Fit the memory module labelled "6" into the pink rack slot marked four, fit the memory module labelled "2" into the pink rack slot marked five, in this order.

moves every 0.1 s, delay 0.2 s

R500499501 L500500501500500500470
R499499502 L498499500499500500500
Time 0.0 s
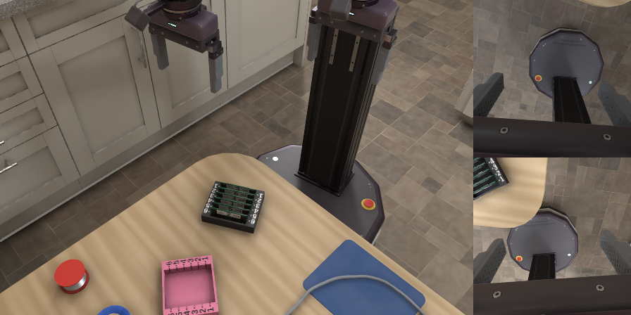C548 R474620409500600500418500557110e503585492 L541615408500600500418500557110e617580453

R498500503 L495499497498499501500
R494501505499500501500 L489499493496498502500
R490501507 L482499488494496503500
R500499501 L500500501500500500500
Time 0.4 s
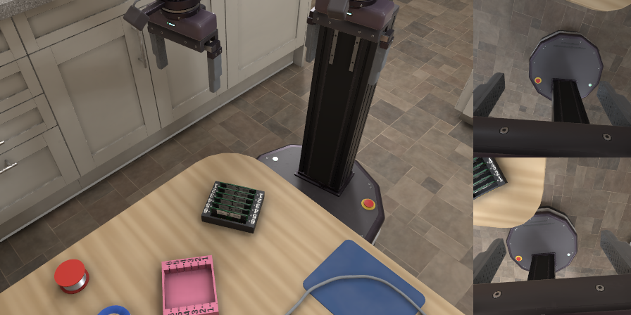C548 R473620410500600500418500557110e503585493 L540615407500600499418500557108e617580452

R505499498
hold
hold
hold
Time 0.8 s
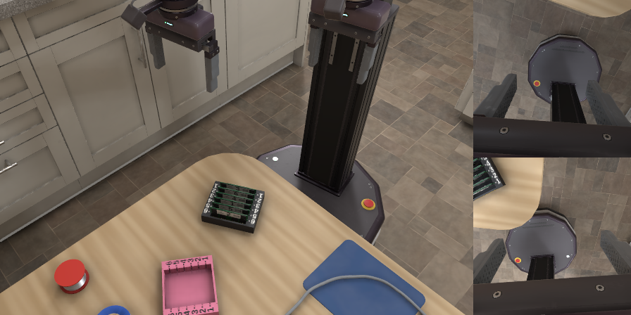C548 R472620410499600499418500557110e503585494 L538615406499600497417501556080e616580450

hold
R500501500 L500501501
R501506501e499507498 L501506501e499507500
R501513502e500514498 L501513501e499515500
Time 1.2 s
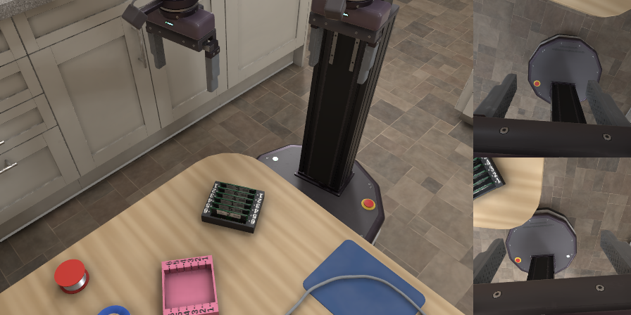C548 R472620410499600499418500557110e503585494 L539615406499600497417501556080e616580450

R500518502e500519499 L501518501e499520500
R500523500e499520499 L500523501e500520500
R500525500e498520500 L500525501e500520500
R500521501e499520500 L500521501e500520500
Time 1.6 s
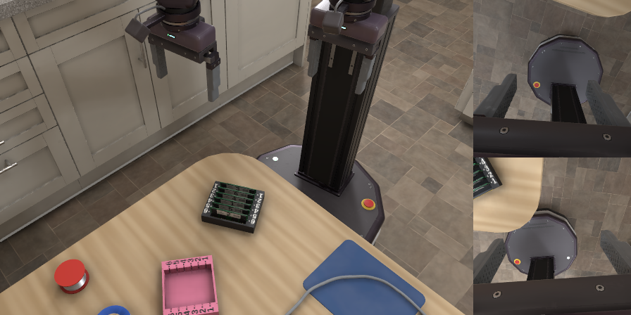C548 R472627411499600499418500557110e503590494 L539622406499600497417501556080e617586450

R501519501e500520499 L501519501e499520500
R501518501e500520499 L501519501e499520500
R501519501e499520499 L500519501e499521500
R500519501e499520499 L500519501e499521500
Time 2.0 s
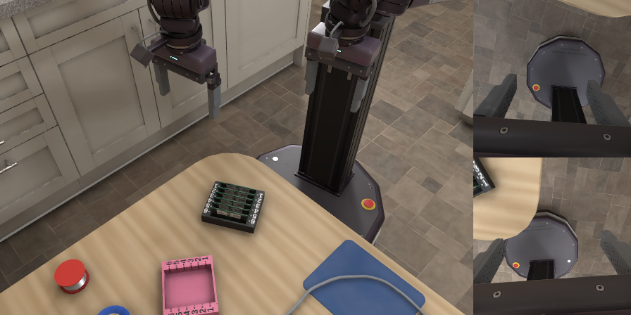C548 R472637410499600499418500557110e503599494 L539632406499600497417501556080e617594450

R500519501e500520498 L500519501e499521500
R500519501e500520498 L500519501e499521500
R501519501e499520498 L500519501e499521500
R500520501e499520499 L501520501e499521500
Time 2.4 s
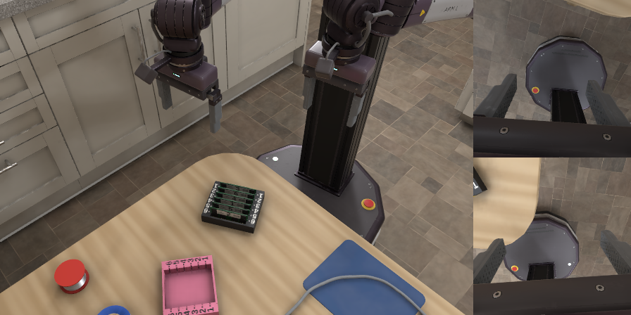C548 R472646410499600499418500557110e503608494 L539641406499600497417501556080e617604450

R500519501e499520498 L501519501e499521500
R500516501e500520497 L500516501e498521500
R501510500e500516497 L500510501e497518500
hold
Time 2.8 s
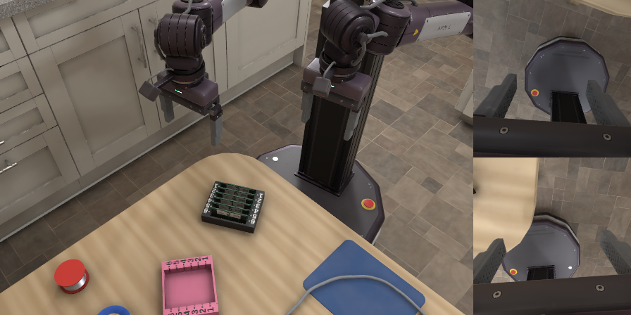C548 R472655411499600500418500557110e503617494 L539650406499600497417501556080e617613450

hold
hold
hold
hold
